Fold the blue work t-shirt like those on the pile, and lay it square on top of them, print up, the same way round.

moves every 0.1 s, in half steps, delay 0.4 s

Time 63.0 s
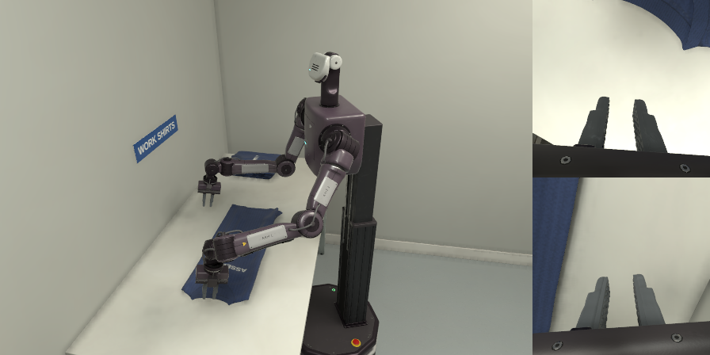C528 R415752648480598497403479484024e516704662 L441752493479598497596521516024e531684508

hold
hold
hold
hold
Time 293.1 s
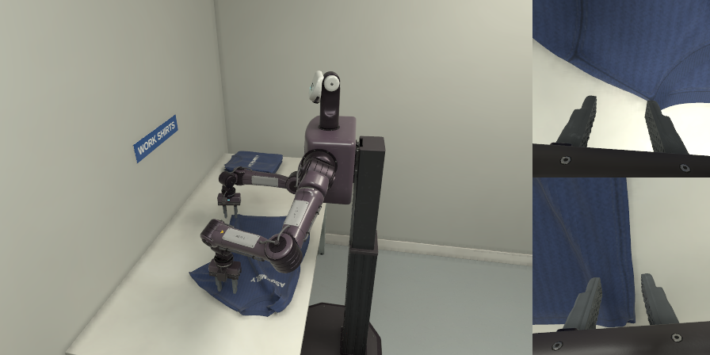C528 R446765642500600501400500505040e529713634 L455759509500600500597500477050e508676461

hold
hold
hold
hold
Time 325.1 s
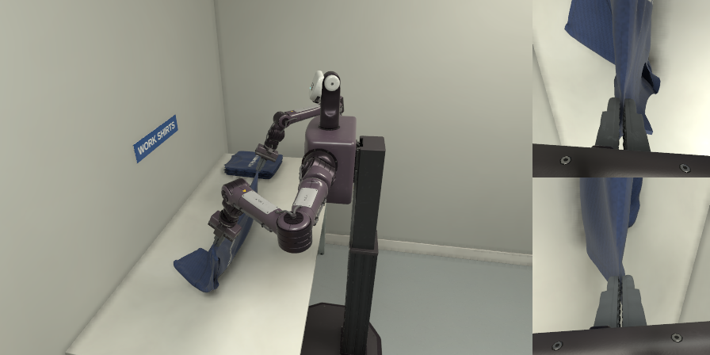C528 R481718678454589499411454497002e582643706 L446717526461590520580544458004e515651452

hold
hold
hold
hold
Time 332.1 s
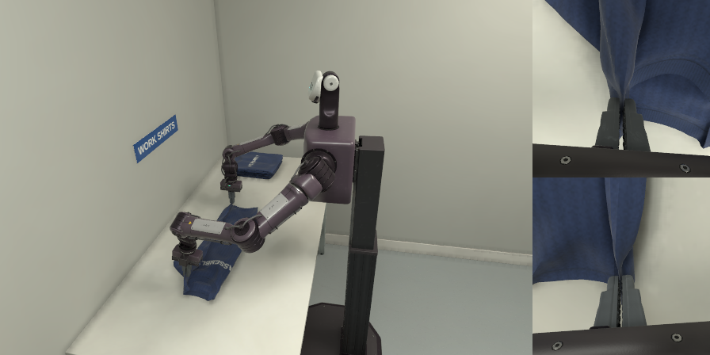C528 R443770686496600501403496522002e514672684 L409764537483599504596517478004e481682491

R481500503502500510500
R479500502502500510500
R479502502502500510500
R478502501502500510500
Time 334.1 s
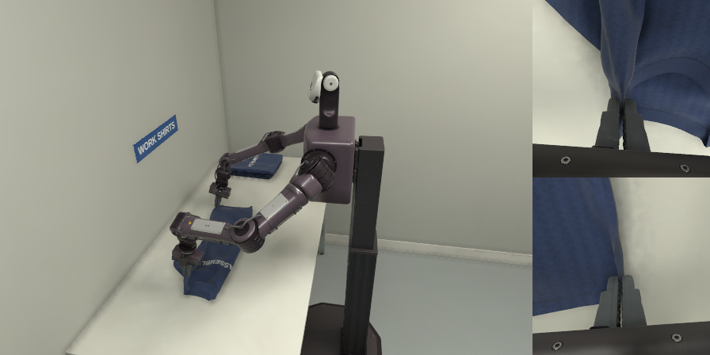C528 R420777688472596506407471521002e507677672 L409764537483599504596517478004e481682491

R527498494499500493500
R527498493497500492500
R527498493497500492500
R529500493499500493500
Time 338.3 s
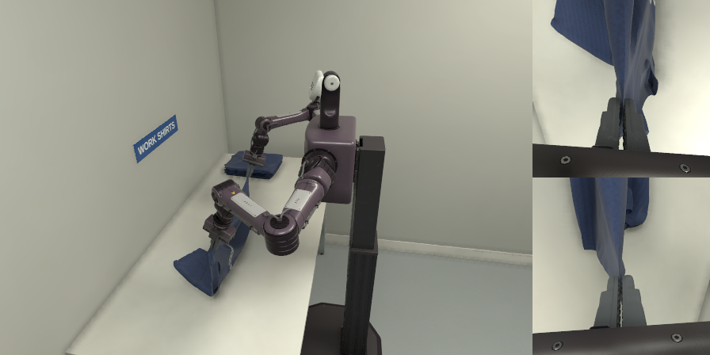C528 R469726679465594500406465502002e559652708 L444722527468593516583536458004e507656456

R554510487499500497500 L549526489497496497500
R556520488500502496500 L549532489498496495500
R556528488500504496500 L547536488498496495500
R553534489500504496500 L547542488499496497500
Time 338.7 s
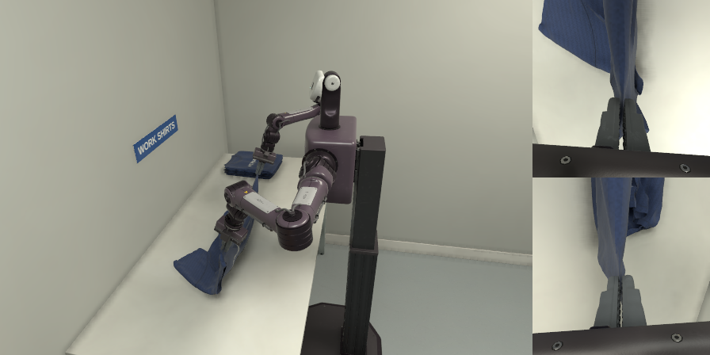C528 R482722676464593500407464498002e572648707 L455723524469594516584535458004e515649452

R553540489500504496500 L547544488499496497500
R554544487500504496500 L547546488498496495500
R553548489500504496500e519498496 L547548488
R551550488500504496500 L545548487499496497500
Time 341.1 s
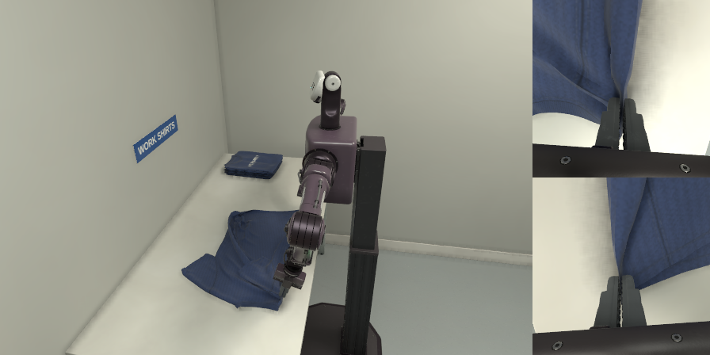C528 R540771663477597504405476518002e582645705 L507771512472596507593529476004e522649450

R512508497 L512506497
hold
hold
hold
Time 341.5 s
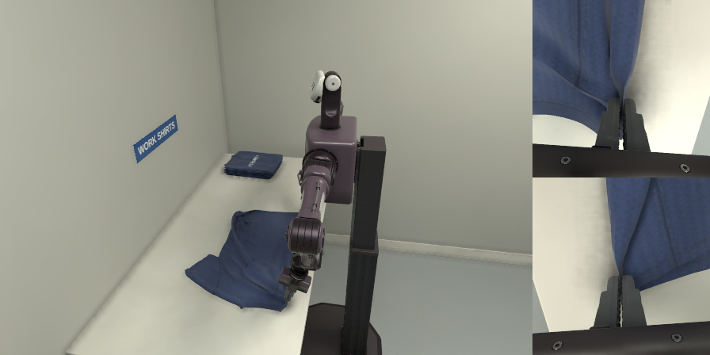C528 R545776662477597505405476521002e580649706 L511774511470595507593530478004e522654450

hold
hold
R500500500 L499500502
L499502502
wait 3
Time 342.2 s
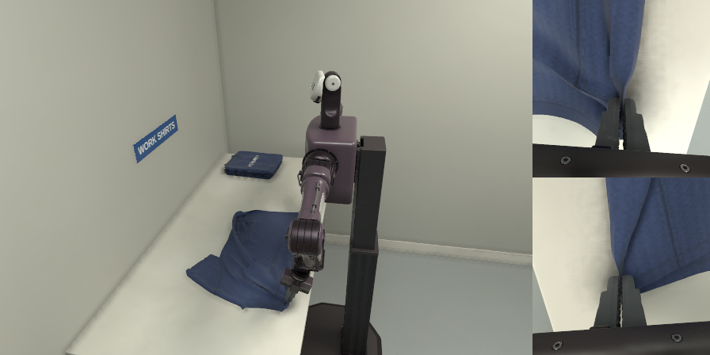C528 R545777661476597506405476522002e579650706 L512775511470595507593531479004e523655450

R502500501500500500526
hold
hold
hold
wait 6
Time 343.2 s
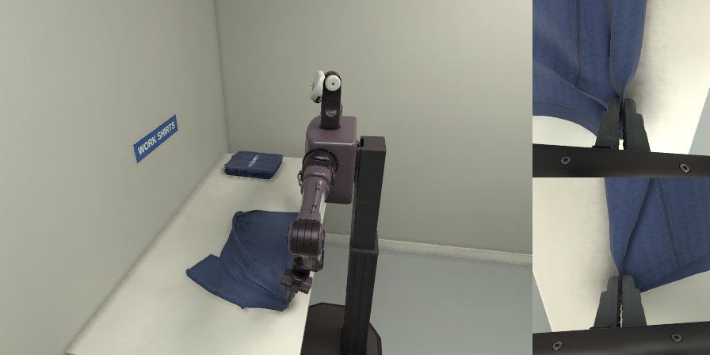C528 R545777662476597506405476522002e579650706 L512775511470595506593531479004e522655450

hold
hold
hold
hold
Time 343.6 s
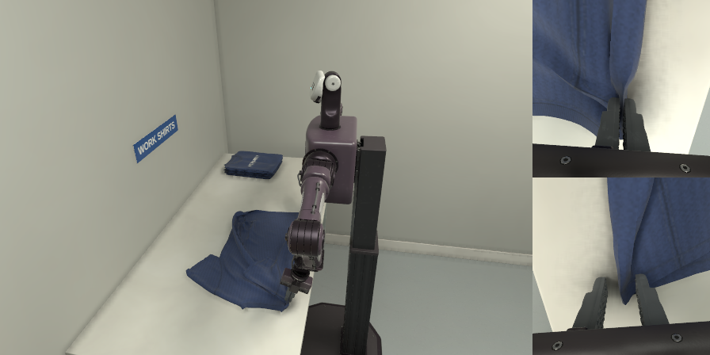C528 R545777662476597506405476522028e579650706 L512775511470595506593531479004e522655450

R503496499498500499500
R505488498499498497500
R507482499501496494500
R506480501500496491500
R504484500498496490500
R503490499498494490500
R498496499498492490500
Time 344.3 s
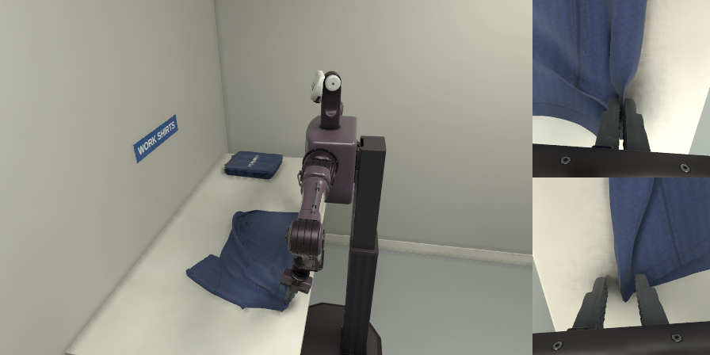C528 R546775661478597505405477521028e580649706 L512775511470595506593531479004e522655450

R491498500498492490500
R484500502499492488500
R477500503499492488500
R472498503499492488500
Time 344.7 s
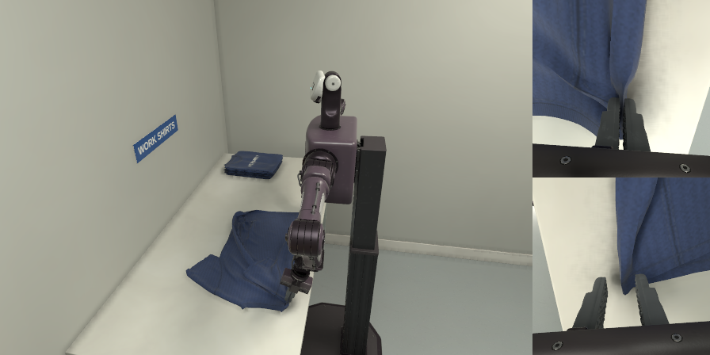C528 R546772661485599503403485517028e582645706 L512775511470595507593531479004e522655450

R471498502499490488500
R471500502500490491500
R473500501499492493500
R475504502500492496500
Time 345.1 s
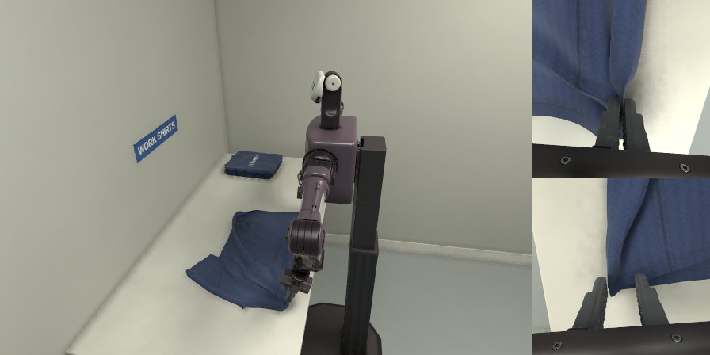C528 R542772662493600501401493511028e580648706 L512775511470595506593531479004e522655450

R477508498501492498500
R475510498500492500500
R477512498500492500500
R479512497500494500500
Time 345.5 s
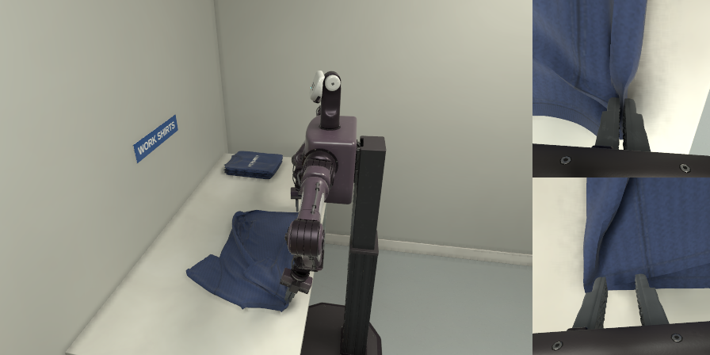C528 R535772663499600500400499504028e574653707 L511775511470595506593530479004e522655450

R484510497500494500500
R489510500
R496512498
R502512501e487504499
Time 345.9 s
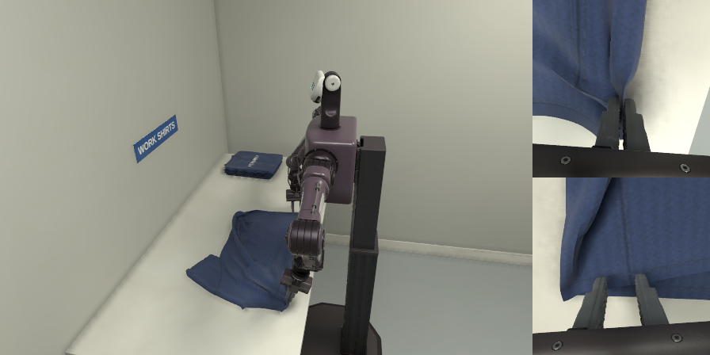C528 R530775662500600500400500498028e569657707 L512775511470595506593531479004e522655450

R502508501
hold
R503502499
hold
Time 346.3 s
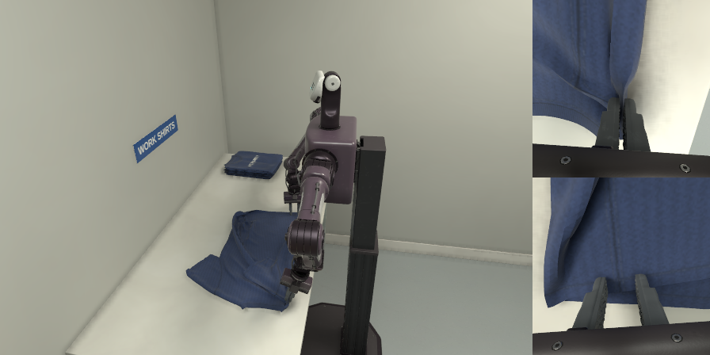C528 R528778662500600500400500496028e566660707 L512775511470595507593531479004e522655450

R503500499
hold
hold
hold
R503500499500500500497
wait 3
R502500501500500500497
hold
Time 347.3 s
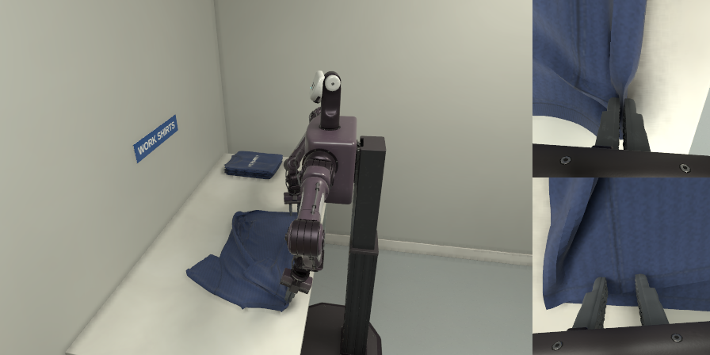C528 R528778662500600500400500496028e565660707 L512775511470595507593531479004e522655450

R502500501500500500497
hold
R500502500500500500497
hold
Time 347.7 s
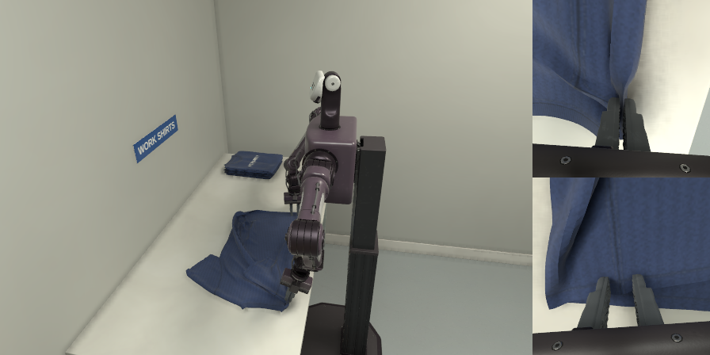C528 R528778662500600500400500496023e565660707 L512775511470595507593531479004e522655450

R503500499500500500497
hold
R500502500499500502497
hold
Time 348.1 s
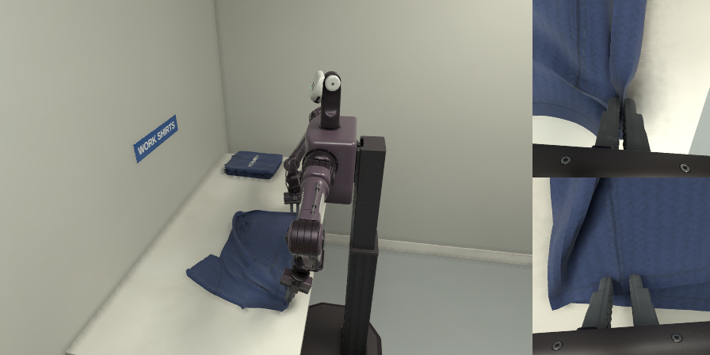C528 R528778662500600500400500496017e565660707 L512775511470595507593531479004e522655450

R502500501500500500497
hold
R500502500500500500497
hold
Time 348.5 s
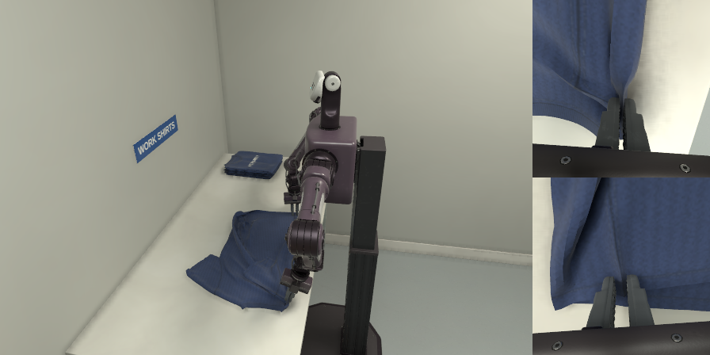C528 R528778662500600500400500496012e565660707 L512775511470595507593531479004e522655450

hold
hold
hold
R495492502502502501497 L493494501501500498500
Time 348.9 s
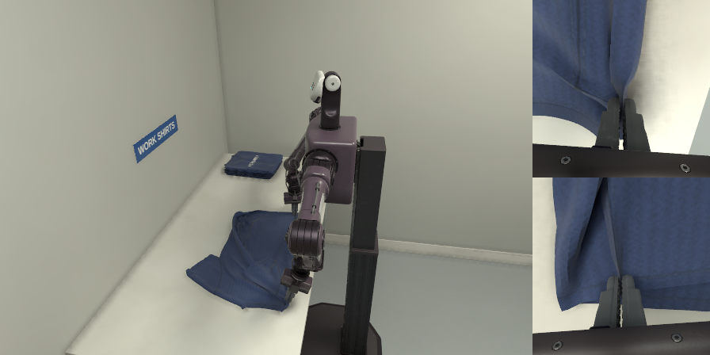C528 R528778662500600500400500496003e565660707 L512775511470595507593531479004e522655450

R489482504501506503500 L485488504500500496500
R487476505499508502500 L481484504498500495500
R486474507500508500500 L478482505498500495500
R483470508500508500500 L478482505499500493500
R482468507501508503500 L475480506499500493500
R482466507501510503500 L473478507499500493500
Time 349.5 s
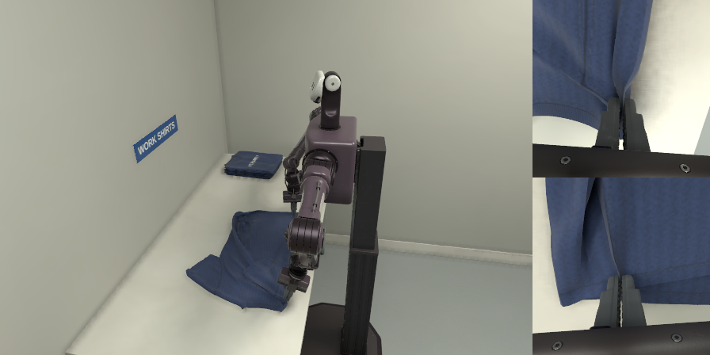C528 R526776663499600500400499499002e565659707 L509774512472596506593529478004e522653450

R481464509499510502500 L471478507499500493500
R479464508500510500500 L471476507499500493500
R476462509502512501500 L470474509498500490500
R475458511501512503500 L468474508498500490500
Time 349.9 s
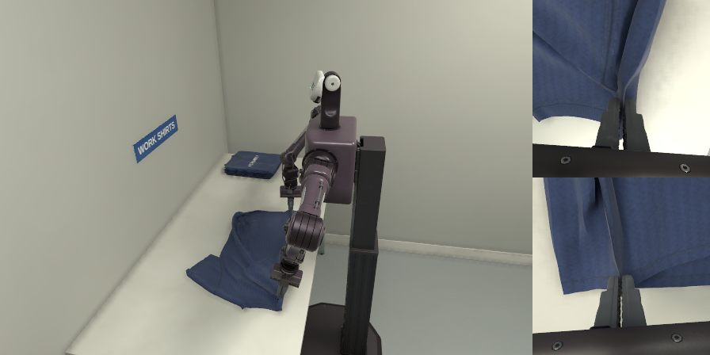C528 R522769664499600501400499505002e567657707 L503769513477597505595524478004e522650450

R474456510501512503500 L466472507498498490500
R474456508501510503500 L466470507498498490500
R472454509499504506500 L464468508496500489500
R468452512500498509500 L464468508496502489500
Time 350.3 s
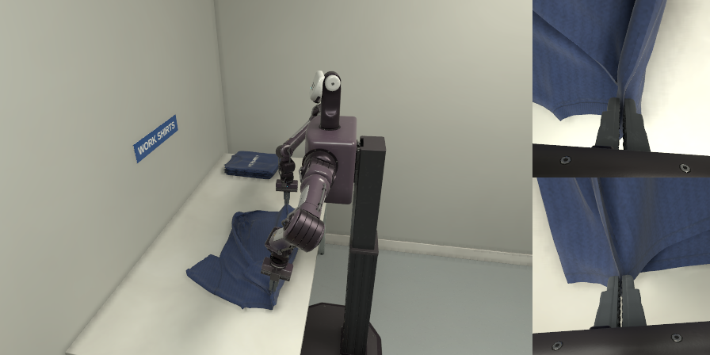C528 R516761666497600501401497514002e567655707 L496764515483598504596518478004e521649450

R466452511500496511500 L462466507497502492500
R468450512501494513500 L459462508500504500500
R466448511501492513500 L458460512504508506500
R465446511501492513500 L456460511506510511500
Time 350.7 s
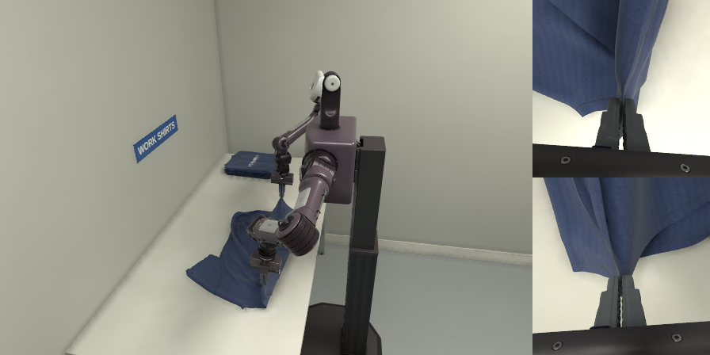C528 R510751669494600501402494518002e569652708 L488757517490599503597511478004e517653451

R469448510501492513500 L458462510506510511500
R482468507 L473476506503506508500
R495490502 L493492501
hold
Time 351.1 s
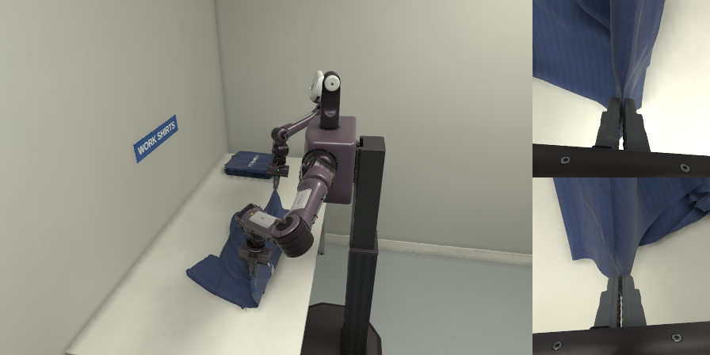C528 R502740671484599501402485513002e573649707 L478749519489599504596512474004e514655452

hold
hold
hold
R503498499
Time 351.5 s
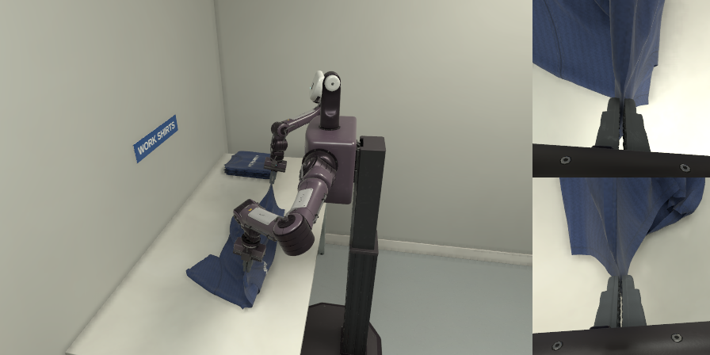C528 R498734673480598500403480511002e575648707 L473745520484599506594517471004e515653452

R503498499 L505498498
hold
L503500499
hold
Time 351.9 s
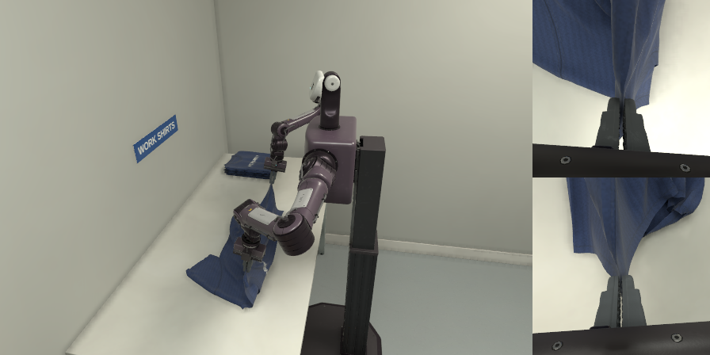C528 R498734673480598500403480511002e575648707 L473745520484599506594517471004e515653452

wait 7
R485474504501496507500 L481478504502506505500
R468450508501492513500 L459460508506510511500
R463440510500492515500 L452452509505510513500
R460440511500492515500 L452452509505510513500
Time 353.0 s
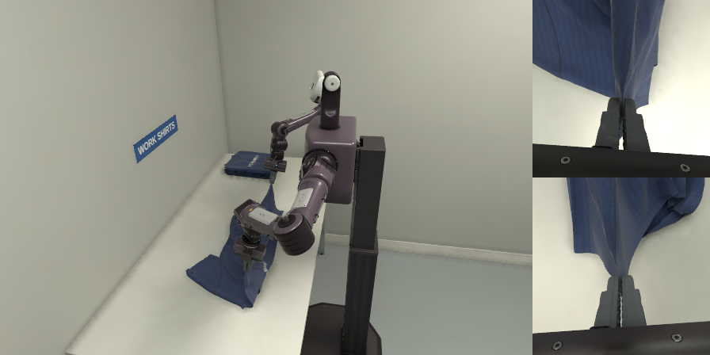C528 R498734672480598500403480511002e575648707 L473745520484599506594517471004e515653452

R460440511500490515500 L454452510507512514500
R460440511502492516500 L451450511507512514500
R460440511502492516500 L451448511507512514500
R458438510502490516500 L451448511507512514500
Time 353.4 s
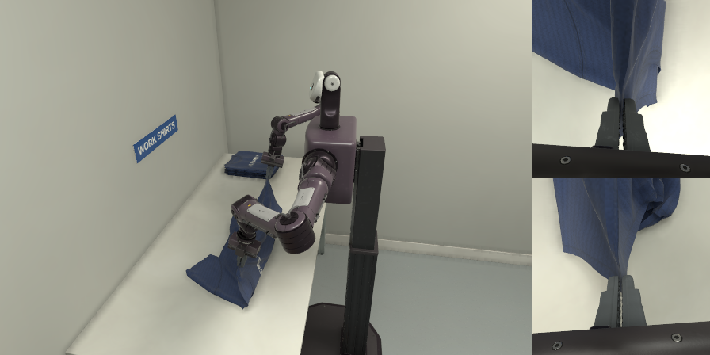C528 R493726674472596500404472506002e577646707 L466738522478597510591524466004e515651452

R457438509500490515500 L451448511506512516500
R457438509500492515500 L451446511506512516500
R457438507502492516500 L451448511507512514500
R457436507501492518500 L449448512507510514500
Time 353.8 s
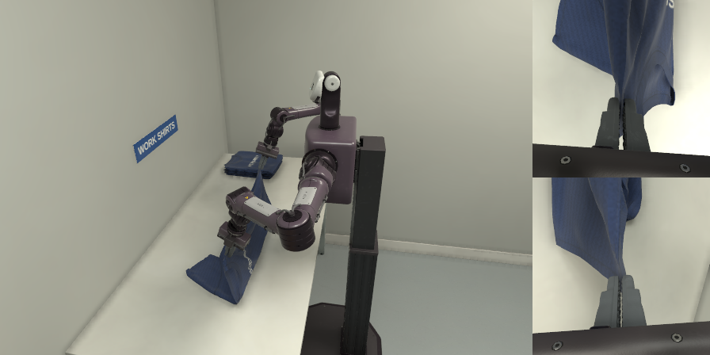C528 R483713676462592498408462500002e578645707 L455727524470594517585535459004e516649451

R455436508501494518500 L450448513506508516500
R455438508501498518500 L450446513506506516500
R455438508500504520500 L450446513508498517500
R455436508501508522500 L449448512509490519500
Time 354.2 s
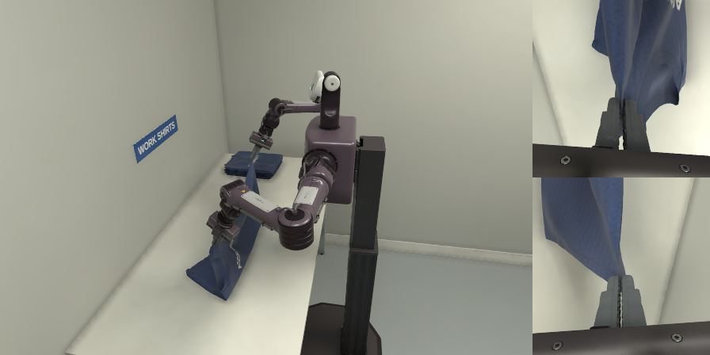C528 R473699678452587495413451493002e576645707 L444716527462589525576545454004e516648451

R457438509501508522500 L449448510509486519500e482504507
R457438509500508520500 L451446511507486518500
R455436508500508520500 L451444511507488518500
R455438508501510522500e474494499 L450448513509488519500
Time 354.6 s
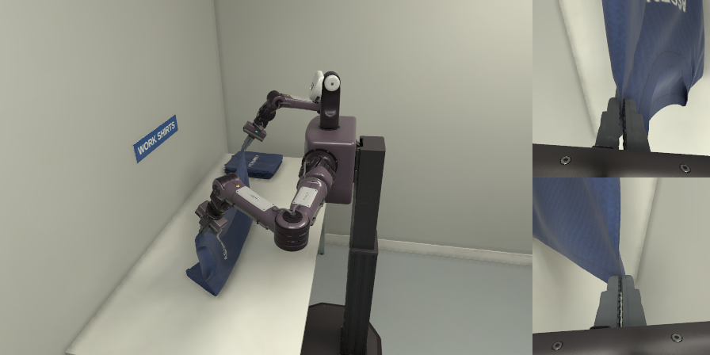C528 R463686680440580495420440492002e572645707 L432705530453583530569556454004e513650452

R457440509501510522500e476494500 L451448511509488519500
R457438509500508520500e472494499 L454448510507486518500
R458440510500508520500 L456450511508486517500
R458442510500508520500 L455450513508488517500
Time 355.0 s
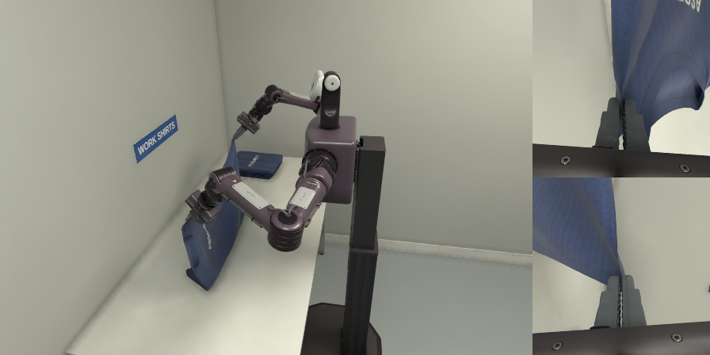C528 R452672682429570499430429496002e568645708 L421693532439574530565568464004e509651454

R458444510500508520500 L454452510507488518500
R458444510500508520500 L454452510507488518500
R459446508500506520500 L457452509508488517500
R461448509501506518500 L459454508508488517500
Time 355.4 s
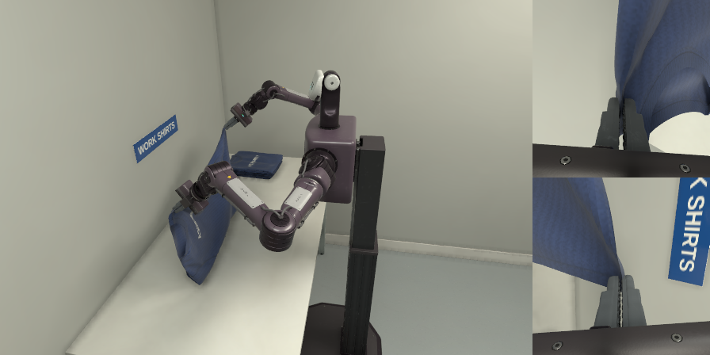C528 R442659684419558504442419501002e563644708 L409682535427563527558578475004e503654457

R462450512501508518500 L459456508506490516500
R463452510501508518500 L459460508506492516500
R463456510502506514500e468490494 L459462508504496515500
R463458510503504512500 L461464509503498512500e476504520
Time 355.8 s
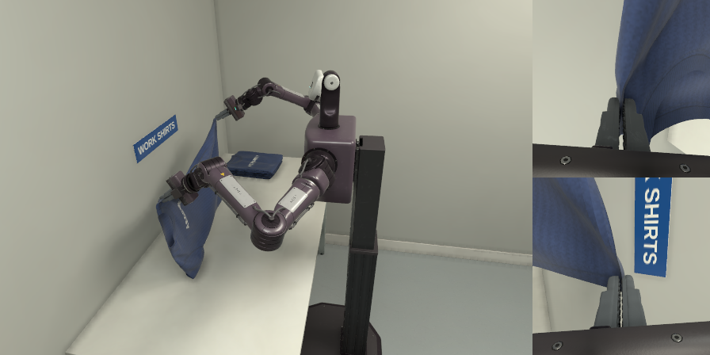C528 R432647687412547508454411504002e557644708 L399672538418552523550585484004e497656461

R464458508501504512500 L461464509503500512500
R466462507502504510500 L464464508503500512500
R468462508502504510500 L466468507504500511500
R468464508502504510500 L466470507502500510500
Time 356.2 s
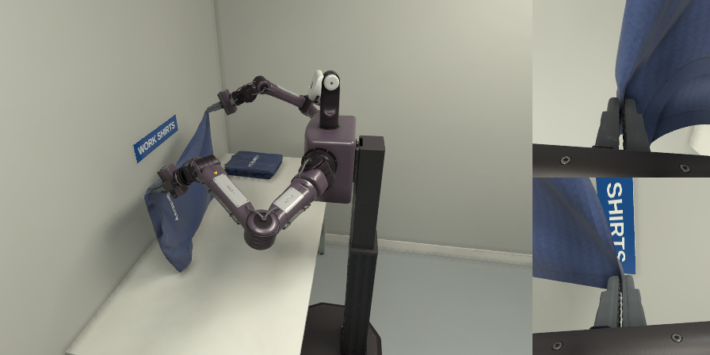C528 R423638689408536514464407505002e550643707 L389664540411542520541591490004e492658465

R468468508502504510500 L468472508501500512500
R471470507500504509500 L471472507502500510500
R473472507500504509500 L472474505502500510500
R473472506501504507500 L473476506502500510500
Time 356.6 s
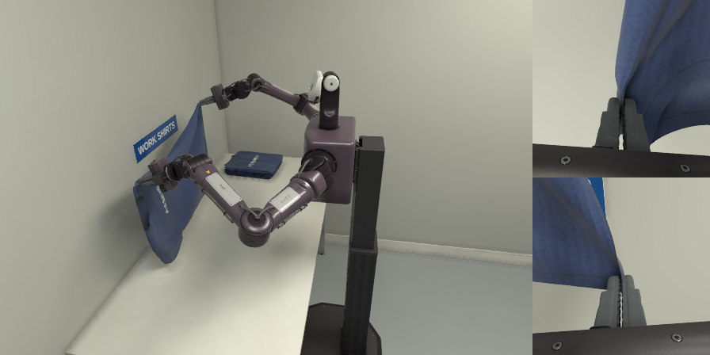C528 R414629691406529517471404505002e543641705 L380656542408534521533594492004e488658469

R476474505501502507500 L477478507503500508500
R480476506501502507500 L479478504501500507500
R482480505501502507500 L481480504501500507500
R485482504502502505500 L485484504501500507500
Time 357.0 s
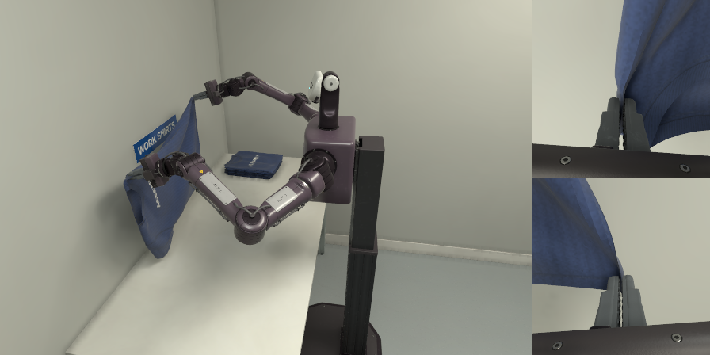C528 R406623693405523519477403505002e537640703 L372651544406528522527596493003e485659472

R493488501 L493492501
R501494498501502503500
L503496497
hold
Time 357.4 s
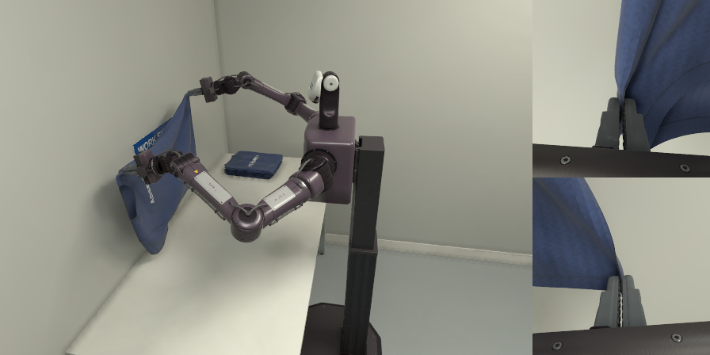C528 R401618695404519521482402504002e533639701 L366647545405522522522597495003e482659476

hold
hold
hold
hold
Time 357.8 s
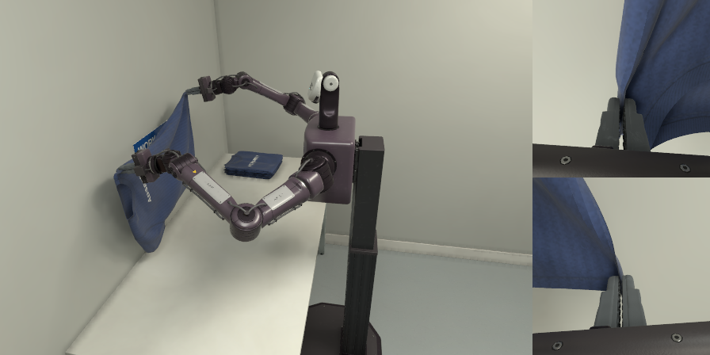C528 R399617695404517522483401503002e532639701 L365646545405521522520598495003e481659476

hold
hold
hold
hold
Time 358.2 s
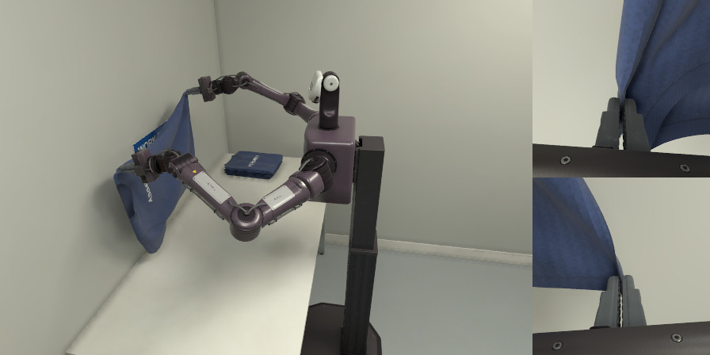C528 R399617695404517522483401504002e532639701 L365646545405521522520598495003e481659476

hold
hold
hold
hold
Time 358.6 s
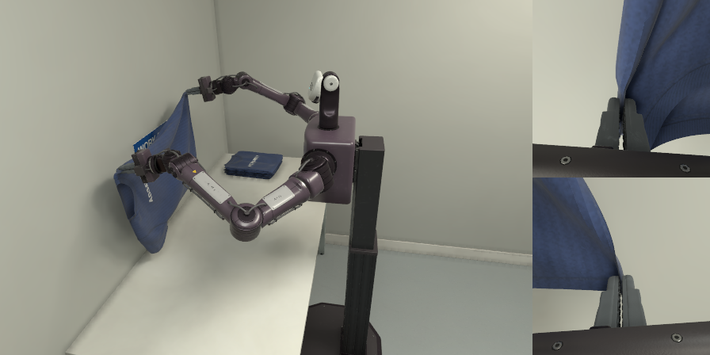C528 R399617695404517522483401504002e532639701 L365646545405521522520598495003e481659476

hold
hold
hold
hold
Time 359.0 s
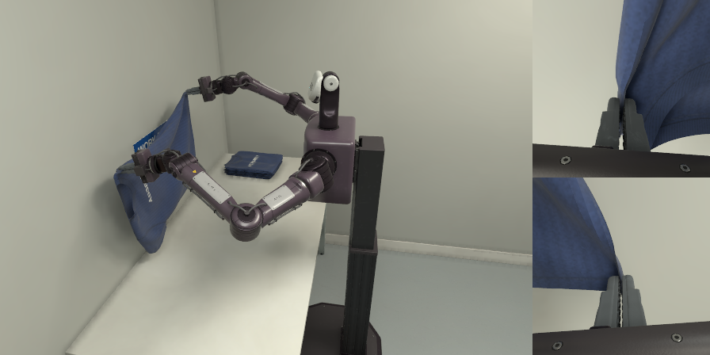C528 R399617695404517522483401504002e532639701 L365646545405521522520598495003e481659476

hold
hold
hold
hold
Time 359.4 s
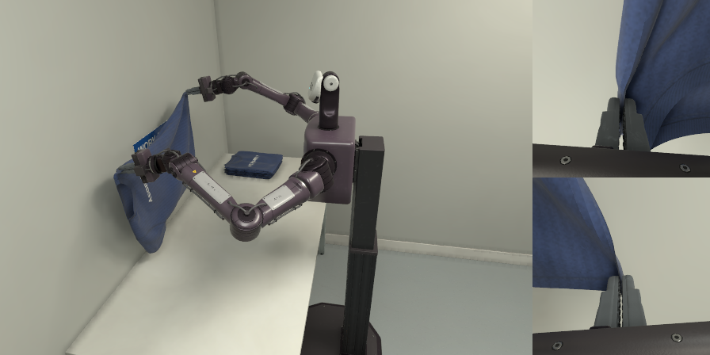C528 R399617695404517522483401504002e532639701 L365646545405521522520598495003e481659476

hold
R507508499499498497500 L507510499501500498500
R512520499498498495500 L512522499500500496500
R516528498498498495500 L515528496500500496500
R518530499498496495500 L518530495498500495500
R521532498499496493500 L522530495499500493500
R526532496499496493500 L525532494500500491500
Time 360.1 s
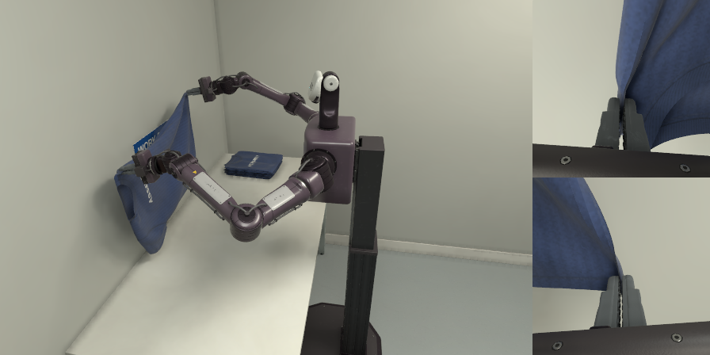C528 R400619695404519521482402504002e532639701 L365648545405522522522597495003e482659476

R533532495499496493500 L532532492498502490500
R538532493500496491500 L539530491496504489500
R544530489498494490500 L544530489497504488500
R549530489498494490500 L549530489498506486500
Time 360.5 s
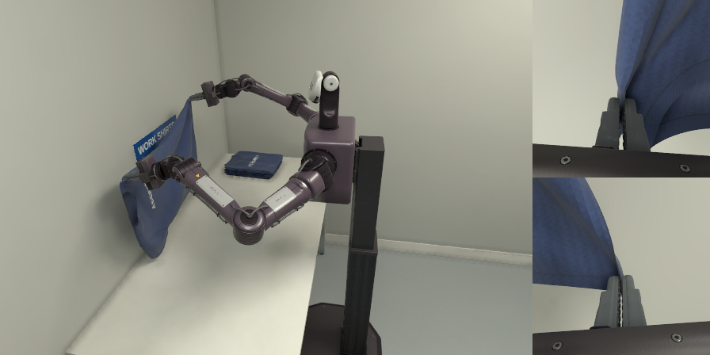C528 R403626694405524519477403505002e535641702 L369655544406527522527596494003e484660474

R552534491499494488500 L551534488496506485500
R551538490499494487500 L550538487494508484500
R550538492498494486500 L550540487494510484500
R551540490498492484500e532496508 L551542488495510482500e519490482
